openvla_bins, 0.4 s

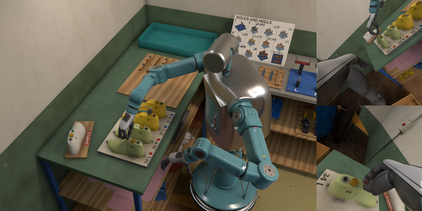R -161 161 1761, 2 75 67, -67 50 -54, 3, tips 15 38 124, 24 52 125, 6 60 125. L 86 290 1532, 3 74 68, 96 17 -23, 96, tips 15 12 123, 21 -106 124, 4 -106 125. Base. Camera 2246, -3 -74 -67

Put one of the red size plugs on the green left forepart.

128 132 132 129 142 141 0 128 128 128 128 128 128 128 128 128 128 128 128 128 128 128 255 128 128 128 128 128 128 128 128 128 128 128 128
